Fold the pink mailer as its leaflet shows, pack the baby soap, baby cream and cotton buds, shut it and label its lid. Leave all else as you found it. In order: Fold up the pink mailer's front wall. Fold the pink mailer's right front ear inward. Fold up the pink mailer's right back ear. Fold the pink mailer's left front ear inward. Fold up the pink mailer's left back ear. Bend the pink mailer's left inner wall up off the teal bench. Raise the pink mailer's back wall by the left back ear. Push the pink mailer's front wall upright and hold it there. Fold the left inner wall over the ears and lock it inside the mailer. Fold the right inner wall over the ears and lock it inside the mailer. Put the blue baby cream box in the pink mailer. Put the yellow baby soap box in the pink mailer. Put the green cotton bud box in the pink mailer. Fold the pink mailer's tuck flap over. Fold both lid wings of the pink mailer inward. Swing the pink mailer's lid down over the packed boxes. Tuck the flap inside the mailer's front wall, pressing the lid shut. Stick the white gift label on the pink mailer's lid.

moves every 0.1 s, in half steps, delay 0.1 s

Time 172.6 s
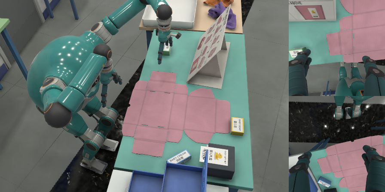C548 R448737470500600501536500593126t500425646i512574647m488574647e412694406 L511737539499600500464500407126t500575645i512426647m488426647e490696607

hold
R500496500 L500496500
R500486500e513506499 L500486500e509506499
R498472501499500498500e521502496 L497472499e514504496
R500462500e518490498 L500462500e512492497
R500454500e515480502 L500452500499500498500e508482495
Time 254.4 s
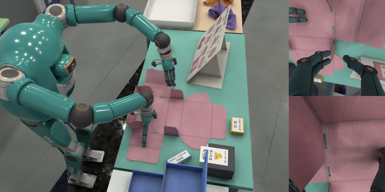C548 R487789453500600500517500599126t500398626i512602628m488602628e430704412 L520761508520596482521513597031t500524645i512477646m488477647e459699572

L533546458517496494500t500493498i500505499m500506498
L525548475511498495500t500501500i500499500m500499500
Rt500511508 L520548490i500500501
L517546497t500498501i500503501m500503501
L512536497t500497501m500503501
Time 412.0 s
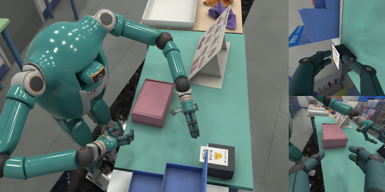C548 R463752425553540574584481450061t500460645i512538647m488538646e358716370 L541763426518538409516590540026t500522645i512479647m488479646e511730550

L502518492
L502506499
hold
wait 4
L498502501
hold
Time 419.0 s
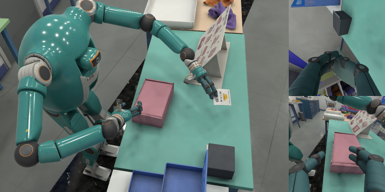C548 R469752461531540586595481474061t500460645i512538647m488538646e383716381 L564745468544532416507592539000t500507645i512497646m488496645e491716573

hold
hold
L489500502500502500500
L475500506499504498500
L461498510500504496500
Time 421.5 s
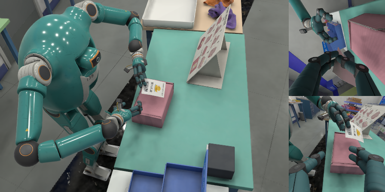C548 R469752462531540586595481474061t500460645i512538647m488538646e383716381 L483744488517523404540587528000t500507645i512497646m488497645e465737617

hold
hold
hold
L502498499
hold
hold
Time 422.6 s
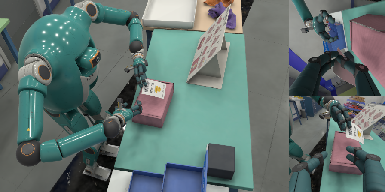C548 R470751461527544586596478481043t500469645i512530647m488530646e385716381 L484744487515519403534591523000t500507645i512496646m488497645e465737617

R531492493467466488500t500504499i500497499m500497499 L508506497471500540500
R533492493461460487500t500502500i500497500m500498500 L511508498468500543500
R533492493460458485500t500502500i500498500m500498500 L511506498471498540500i500504498
R533492493460458485500t500509498i500493499m500493499 L508504497473498533500
R533492493460458485500t500501500i500499500m500500501 L503502498480500524500
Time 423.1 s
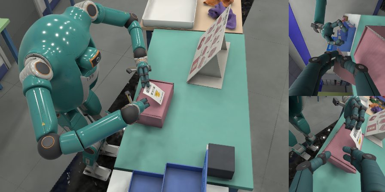C548 R478750459506569572591467525028t500477645i512522646m488523646e405711384 L486745486513498401498600498000t500507646i512496647m488497646e463740617

R535492495460458485500t500506499i500495499m500496499 L503502498489500516500
R533494496460460485500t500497502i500501501m500500501 L502502499495500508500
R531494497460460485500t500498501e564462535
R530494495460458485500
R533494496460458485500i500501500
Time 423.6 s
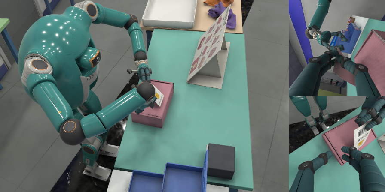C548 R487749457494591540567474570023t500479645i512520647m488520647e425703393 L487745486514491401488599490000t500507646i512496647m488497646e463742616

R532494499460460485500
R533496503463462486500
R532500518468468487500
R536506534475474490500
R535512549484484493500
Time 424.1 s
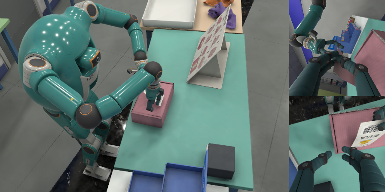C548 R496748458498600505535496593024t500479645i512520647m488520647e439696405 L487745486514491401488599490000t500507646i512496647m488497646e463742616

R532514555493492497500
R523512545
R515508531
R508504516
hold
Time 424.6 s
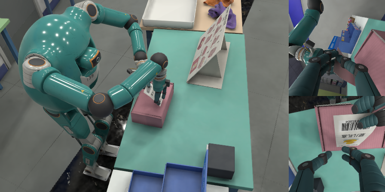C548 R503751470500600500530500596024t500479645i512520647m488520647e448697417 L487745486514491401488599490000t500507646i512496647m488497646e463742616

hold
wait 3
L501502502
R499500503 L501506502
R498504508 L501512502503502501500
R498508515 L501518502504502502500
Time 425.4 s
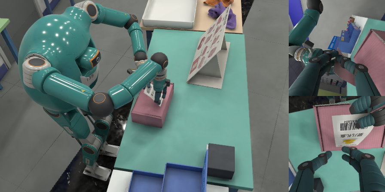C548 R503751470500600500530500595024t500479645i512520647m488520647e449697418 L487746486514492401488599490000t500507646i512496647m488497646e463741616

R499514524 L498522504504500507500
R496518531 L495524503506500513500
R496520531 L492522503507502515500
R495522526e508504516 L492518503506500517500
R496524517 L495514503506500517500
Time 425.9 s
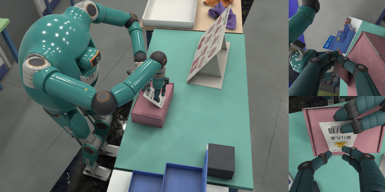C548 R502756477500600500530500595024t500479645i512520647m488520647e451699422 L486752487513498401479598495000t500507646i512496647m488497646e464740616

R496522512 L498510501504500514500
R496522505 L500506500503500508500
R497520502 L502502499
R497514499
R497510499 L500500500501500502500
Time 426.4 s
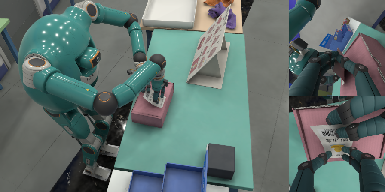C548 R501762480500600500530500596024t500479645i512520647m488520647e451701423 L486754487513502401470595498000t500507646i512496647m488497646e463740617

R500504500 L500500500
hold
hold
hold
R500502500
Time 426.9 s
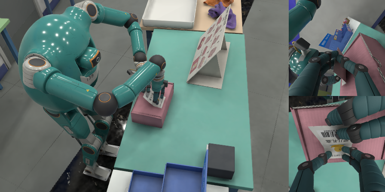C548 R501763480500600500530500595024t500479645i512520647m488520647e451702423 L486754487513503401469595498000t500507646i512496647m488497646e463740617

R500508500
R500514500
R500514500
R500512500
R500514500
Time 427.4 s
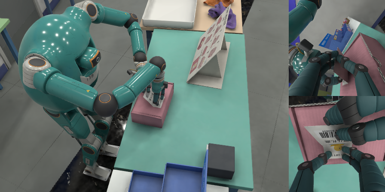C548 R501765480500600500530500595024t500478645i512520647m488520647e451703423 L486754487513503401469595499000t500507646i512496647m488497646e463740617

R499516498m500501500 Lt500495497i500505498m500505497
Lt500494497m500506497
R499514498 Lt500493497i500505498
Lt500493497
Rm500501501 Lt500492497m500506497
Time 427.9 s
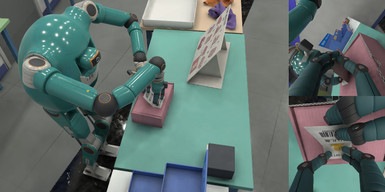C548 R501765480500600500530500595025t500478645i512520647m488520646e451703423 L486754487513503401469595499000t500507645i512499646m488497645e463740617

hold
Rt500500501
Li500505498m500507497
hold
Lt500496498i500502499m500504498
Lt500500499i500499500m500500499
R499512498m500502502 L500498500t500501500i500498500m500498500
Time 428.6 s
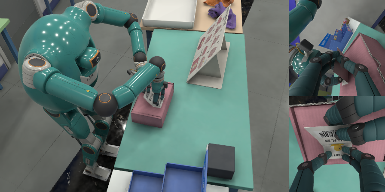C548 R501765480500600500530500595024t500479645i512520647m488520646e451703423 L486754487513503401469595499000t500507646i512499646m488497646e463740617

Lt500503500i500497500m500497500
Lt500503500i500496500m500496500
Lt500508500i500490500m500491500
L502500499t500512500i500487501m500488501
Lt500513500i500489501
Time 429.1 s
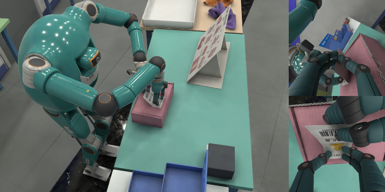C548 R501765480501600500530500596024t500478646i512520647m488520647e451703423 L485754487513502401469595498002t500512645i512494646m488492645e463740617

R499514498 Lt500510500m500494501
Rm500503501 Lt500507500i500497500
hold
Lt500502501i500499500m500499500
Rm500503501 L499498498t500500501
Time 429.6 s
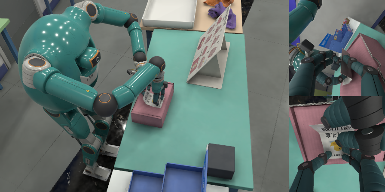C548 R501765480501600500530500596024t500478646i512520647m488520647e451703423 L486754488513503401469595498025t500524645i512483647m488483646e463740617

L497496499t500499501
L494496501t500499501
Rm500503501 L488498503t500499501
L483498506t500499500
L479496508t500497500
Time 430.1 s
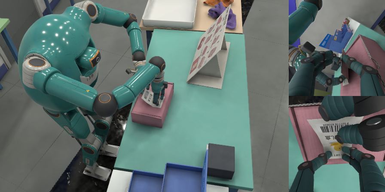C548 R501765480501600500530500596024t500479646i512520647m488520646e451703423 L484753488513503401469595499024t500523646i512482647m488482646e461742618

Rm500503501 L482492521503500498500t500507500i500490500m500490500
L486484537510500496500t500507500
L494474558516500495500
Rt500499500 L504462578524500492500
L509458586526500493500
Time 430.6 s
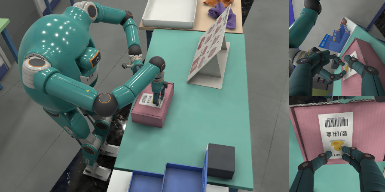C548 R501765480501600500530500596024t500479646i512520647m488520646e451703423 L479749497513509401472596505038t500528646i512474647m488474646e456738626

L510460584526500493500i500499500
Rm500504502 L508468566522500493500
R499514498 L506478543514500496500
Rt500499501 L506490525508500497500
L504496510
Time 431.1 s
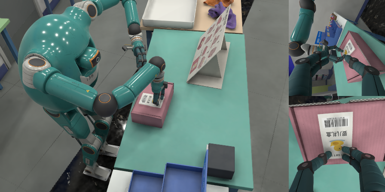C548 R501765480501600500530499596025t500478645i512520647m488520646e451704423 L481740516515529406478594526040t500529646i512472647m488472646e455705641

hold
hold
R502502499
R499500498
R497490499498500501500
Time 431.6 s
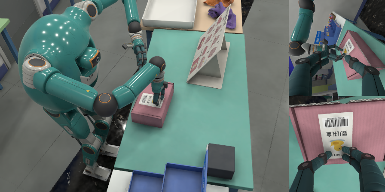C548 R501765480500600500530500595025t500478646i512520647m488521647e451703423 L481740517515530406478594527040t500529646i512472647m488472646e455702642

R493480500t500501500
R482478504m500499499
R468486508m500497499
R461500510
R464510511
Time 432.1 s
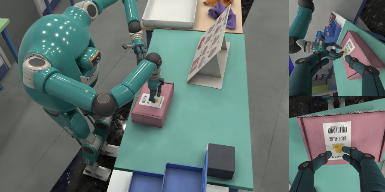C548 R496760481500600500530500595025t500479646i512520647m488522647e450702422 L481740517515530406479594527040t500529646i512472647m488472646e455702642

R478520507
R492526503
R498524501
R500516500
hold
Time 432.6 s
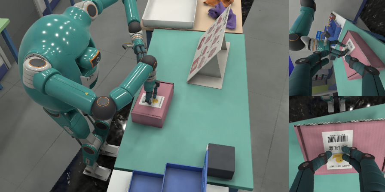C548 R492765482500600500530500596024t500479646i512520647m488520647e449705420 L481740517515530406479594527040t500529646i512472647m488472646e455702642

hold
Rt500500499
hold
hold
R501510497
R501512497
Rm500502501
R501514497t500500501
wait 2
Rm500502501
Rt500499501
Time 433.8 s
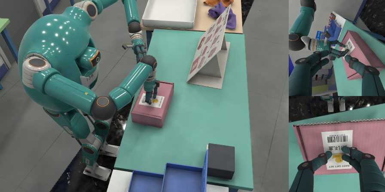C548 R492765482501600500529500596024t500479645i512520646m488520646e449705420 L481740517515530406478594527040t500529646i512472647m488472646e455702642

hold
Rm500503502
R502500499500500500500
hold
R501500497501500502500
R497488499
R494476501t500500499
R482476504m500499499
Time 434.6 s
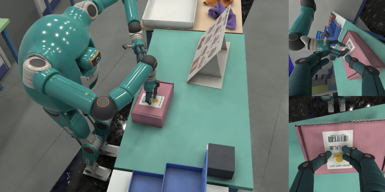C548 R492764482500600500529500596026t500478646i512520647m488522648e449704420 L481740517515530406478594527040t500529646i512472647m488472646e455702642

R468486508
R462498512
R462508512
R475520506
R490526504
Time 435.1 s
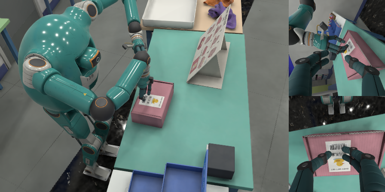C548 R484761484500600500529500596025t500478645i512520647m488521647e448704418 L481740517515530406478594527040t500529646i512472647m488472646e455702642

R498524501
R500516500
R500508500
hold
hold
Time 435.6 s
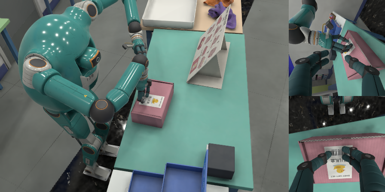C548 R483765485500600500529500596025t500478645i512520647m488520646e447706418 L481740517515530406478594527040t500529646i512472647m488472646e455702642

hold
R500508500
R500510500t500501501
R499512498m500501501
Rt500502500i500498500m500499501
R500514500499500503500t500505498i500496499m500496499
hold
Rt500503499i500498499m500498500
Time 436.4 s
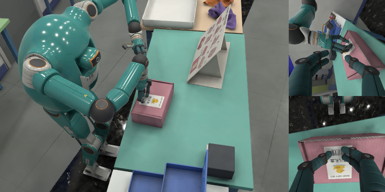C548 R483766485500600500529500596021t500480645i512518646m488519645e448706418 L481740517515530406478594527040t500529646i512472647m488472646e455702642

Ri500500501
R499510494t500500501i500501501
Rt500499501m500500501
Ri500501500m500500501 L501500502t500504500i500496500m500496500
R500506496t500498501i500502500m500501501 L503498508500502500500t500512500i500488500m500488500
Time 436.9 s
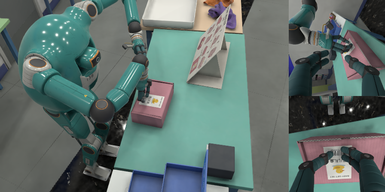C548 R483766485500600500529500596019t500482644i512518646m488519645e448706418 L481740518515530406478594527040t500529646i512472647m488472646e455702642

R500502496 L503494517t500520500i500480500m500480500
R500492496t500498501 L507490531t500521500i500479500m500479500
R498482497t500498501 L506488543
R499474498t500498501i500501501m500501501 L506486551
R498470497500500500500t500498500 L506488555
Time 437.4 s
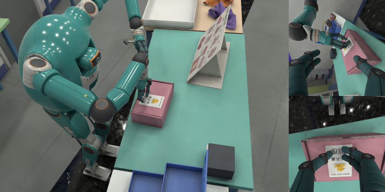C548 R482763485499600500529500596022t500480645i512519646m488520646e448705418 L483737526515530406479594526087t500553646i512449647m488449647e455685642

R492466484t500490500i500509500m500509500 L506490548
R485462465t500482500i500517500m500517500 L506492532
R476458447t500476500i500524500m500524500 L503496517
R468454430500500500500t500475500i500526500m500525500
R465452421
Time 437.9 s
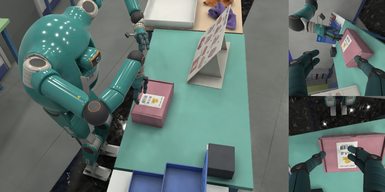C548 R478752476500600500530500596063t500459646i512539647m488540647e444700411 L484735535515530406478594526090t500554646i512447647m488448647e447676644

R463452422
R464454423
R465456425i500501500
R472464440
R482476460
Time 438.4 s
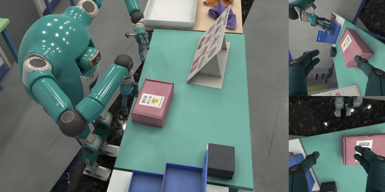C548 R469739454500600500530500596089t500446646i512553647m488552647e427692394 L484735535515530406478594526090t500554646i512447647m488448647e447676644

R491486478
hold
R500500500
hold
hold
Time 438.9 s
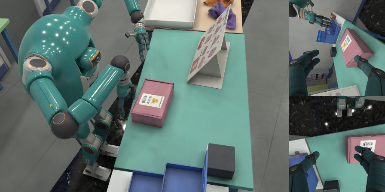C548 R467736450500600500530500596090t500446646i512553647m488552647e422689391 L484735535515530406478594526090t500554646i512447647m488448647e447676644

hold
hold
hold
hold
hold
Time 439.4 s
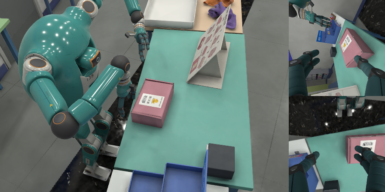C548 R467737450500600500530500596090t500446646i512553647m488552647e422689391 L484735535515530406478594526090t500554646i512447647m488448647e447676644

done
